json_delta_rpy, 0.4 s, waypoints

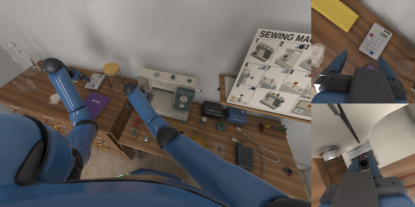R 592 198 96, 44 -16 -88, -33 -94 0, 33. L 549 599 227, 46 20 -87, 40 -92 0, 94. Base. Camera 102 16 757, 57 12 -81, 20 -98 0

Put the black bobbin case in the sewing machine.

{"right": {"position": {"x": 1.4, "y": -1.4, "z": -6.0}, "rotation": {"roll": 0.3, "pitch": -1.3, "yaw": 0.3}, "grip": 0.32}, "left": {"position": {"x": -0.3, "y": -0.6, "z": 0.7}}, "base": {"forward": -0.2, "left": 0.1, "turn_left": 0.0}}
